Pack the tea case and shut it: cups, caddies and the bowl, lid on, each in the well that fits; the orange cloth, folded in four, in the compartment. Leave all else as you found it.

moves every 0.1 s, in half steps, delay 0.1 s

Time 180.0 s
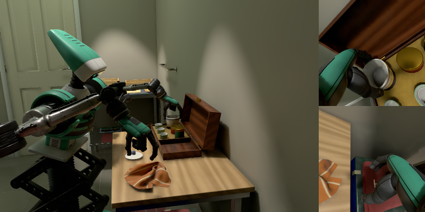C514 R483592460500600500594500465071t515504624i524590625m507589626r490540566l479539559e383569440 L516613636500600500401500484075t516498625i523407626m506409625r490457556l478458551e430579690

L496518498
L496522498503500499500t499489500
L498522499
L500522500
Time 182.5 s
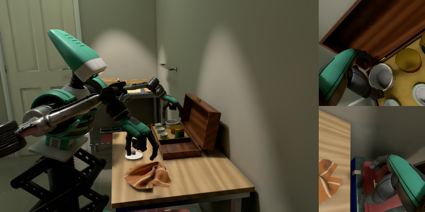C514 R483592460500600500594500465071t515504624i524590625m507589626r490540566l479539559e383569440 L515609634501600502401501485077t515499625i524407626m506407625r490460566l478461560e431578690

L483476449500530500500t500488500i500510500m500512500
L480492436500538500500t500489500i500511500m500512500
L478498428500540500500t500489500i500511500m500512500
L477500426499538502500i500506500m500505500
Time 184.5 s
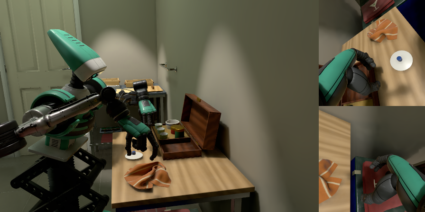C514 R483592460499600500594500465071t515504624i524590625m507589626r490540566l479539559e383569440 L479605563501600501468500595037t515479624i524427626m506427625r490460566l478461560e460591664

L445502448499538502500e525502454
L452506453500536500500
L461512462500530500500
L472530475499518502500
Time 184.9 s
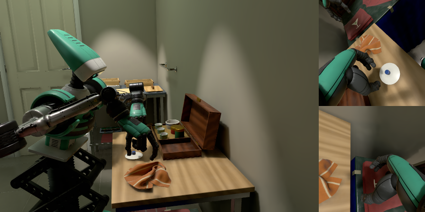C514 R483592460499600500594500465071t515504624i524590625m507589626r490540566l479539559e383569440 L467607551500600501498499600037t515479624i524427626m506427625r490460566l478461560e467592652

L483546485497508501500
L492550494
L498544499
L500528500
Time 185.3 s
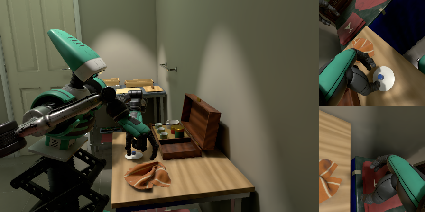C514 R483592460499600500594500465071t515504624i524590625m507589626r490540566l479539559e383569440 L465617549500600500501500600037t515479624i524427626m506427625r490460566l478461560e465598652

hold
hold
hold
L505514498t500496500i500504500m500504500
L511530496t500495500i500503500m500502500l500500499
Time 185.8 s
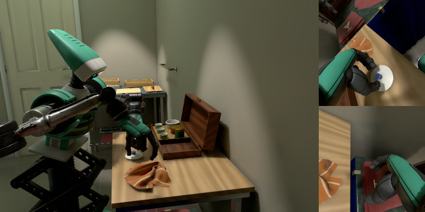C514 R483592460500600500594500465071t515504624i524590625m507589626r490540566l479539559e383569440 L465618549500600500501500600037t515479624i524427626m506427625r490460566l478461560e464598652

L511534496t500498500l501500500
L507532499t500498500i500502500m500501500
L502530501t500493499i500505499m500504499r500500499l500500499
L500526500t500499500i500502500m500501500r500499500l500501500
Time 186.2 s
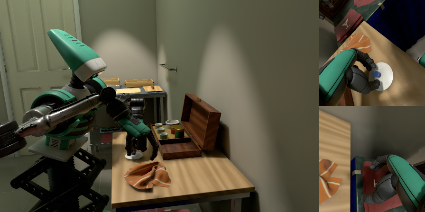C514 R483592460499600500594500465071t515504624i524590625m507589626r490540566l479539559e383569440 L467626549500600500501500600030t515475624i524431626m506430625r490460566l479461560e462602653

L500516500i500499500m500501500l500500501
Lr500500501l500500501
hold
Lt500498500i500503500m500502500
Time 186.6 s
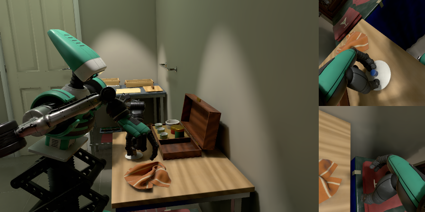C514 R483592460500600500594500465071t515504624i524590625m507589626r490540566l479539559e383569440 L467629549500600500501500600028t515474624i524431625m506431625r490460566l478461560e461602653

Lt500495500i500505500m500504500
hold
Lt500496500i500506500m500504500
Lt500496500i500506500m500504500
Li500506499m500504500
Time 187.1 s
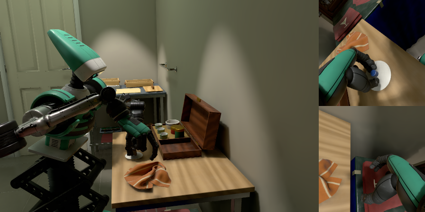C514 R483592460500600500594500465071t515504624i524590625m507589626r490540566l479539559e383569440 L467629549500600499501501600018t515469624i524435626m506436625r490460566l478461560e462602653

Lt500496500i500507499m500504500
Lt500496500i500507499m500504500
Lt500501500i500501500m500504500
Lm500504500
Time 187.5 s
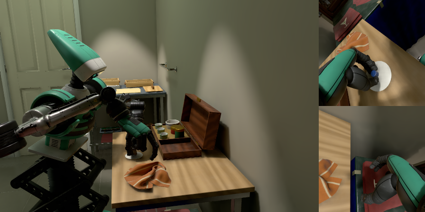C514 R483592460500600500594500465071t515504624i524590625m507589626r490540566l479539559e383569440 L467629548500600499501501600012t515467625i525440626m506441625r490460566l478461560e462602653

Lt500496499i499504499m500501500
Lt500490498i499506499m500502499r500500498l501500498
Lt501484496i498509498m500503498r500500497l501500497
Lt501484495i498510497m500505497
